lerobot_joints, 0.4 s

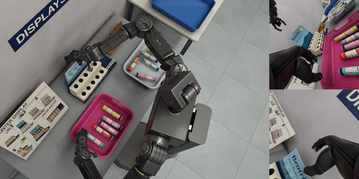R joints 94 43 -98 101 51 -59 60, 618 -143 399, 17 -4 -98, 97 19 16, 54, tips 12 6 105, 20 73 105, 5 73 105, -8 34 56, -18 33 50. L joints 22 61 -52 104 98 -30 -66, 442 188 175, 24 -20 -95, -28 92 -26, 31, tips 13 -18 104, 20 -61 105, 5 -62 105, -9 -33 55, -18 -33 50. Torso joints 910. Base. Camera 262 392 1641, -1 -38 -93, -94 -31 14
{"right_j1.pos": 94.4, "right_j2.pos": 42.7, "right_j3.pos": -97.8, "right_j4.pos": 101.0, "right_j5.pos": 50.7, "right_j6.pos": -59.1, "right_j7.pos": 59.6, "right_grip.pos": 67, "right_thumb_x.pos": 12.5, "right_thumb_y.pos": 6.3, "right_thumb_z.pos": 104.7, "right_index_x.pos": 19.9, "right_index_y.pos": 72.5, "right_index_z.pos": 105.5, "right_middle_x.pos": 5.3, "right_middle_y.pos": 72.9, "right_middle_z.pos": 105.1, "right_ring_x.pos": -8.4, "right_ring_y.pos": 33.8, "right_ring_z.pos": 56.0, "right_little_x.pos": -18.3, "right_little_y.pos": 32.9, "right_little_z.pos": 50.5, "left_j1.pos": 22.1, "left_j2.pos": 60.7, "left_j3.pos": -52.4, "left_j4.pos": 104.5, "left_j5.pos": 97.8, "left_j6.pos": -29.7, "left_j7.pos": -65.9, "left_grip.pos": 39, "left_thumb_x.pos": 12.8, "left_thumb_y.pos": -17.9, "left_thumb_z.pos": 104.0, "left_index_x.pos": 20.0, "left_index_y.pos": -61.4, "left_index_z.pos": 104.7, "left_middle_x.pos": 5.2, "left_middle_y.pos": -62.1, "left_middle_z.pos": 104.6, "left_ring_x.pos": -8.6, "left_ring_y.pos": -33.4, "left_ring_z.pos": 55.0, "left_little_x.pos": -18.0, "left_little_y.pos": -32.7, "left_little_z.pos": 49.7, "t1.pos": 910.1, "forward.pos": 0.0, "left.pos": 0.0, "turn_left.pos": 0.0}

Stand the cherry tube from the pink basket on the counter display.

{"right_j1.pos": 93.2, "right_j2.pos": 40.9, "right_j3.pos": -96.0, "right_j4.pos": 98.2, "right_j5.pos": 50.5, "right_j6.pos": -51.1, "right_j7.pos": 55.1, "right_grip.pos": 67, "right_thumb_x.pos": 12.6, "right_thumb_y.pos": 5.8, "right_thumb_z.pos": 104.7, "right_index_x.pos": 19.9, "right_index_y.pos": 72.7, "right_index_z.pos": 105.5, "right_middle_x.pos": 5.3, "right_middle_y.pos": 72.8, "right_middle_z.pos": 105.6, "right_ring_x.pos": -8.6, "right_ring_y.pos": 33.7, "right_ring_z.pos": 55.6, "right_little_x.pos": -18.1, "right_little_y.pos": 33.0, "right_little_z.pos": 50.6, "left_j1.pos": 22.4, "left_j2.pos": 54.5, "left_j3.pos": -56.2, "left_j4.pos": 101.0, "left_j5.pos": 102.9, "left_j6.pos": -46.4, "left_j7.pos": -81.5, "left_grip.pos": 42, "left_thumb_x.pos": 12.6, "left_thumb_y.pos": -16.2, "left_thumb_z.pos": 104.2, "left_index_x.pos": 20.0, "left_index_y.pos": -62.7, "left_index_z.pos": 104.9, "left_middle_x.pos": 5.2, "left_middle_y.pos": -63.1, "left_middle_z.pos": 104.8, "left_ring_x.pos": -8.7, "left_ring_y.pos": -33.4, "left_ring_z.pos": 55.7, "left_little_x.pos": -17.7, "left_little_y.pos": -32.2, "left_little_z.pos": 49.9, "t1.pos": 910.1, "forward.pos": 0.0, "left.pos": 0.0, "turn_left.pos": 0.0}
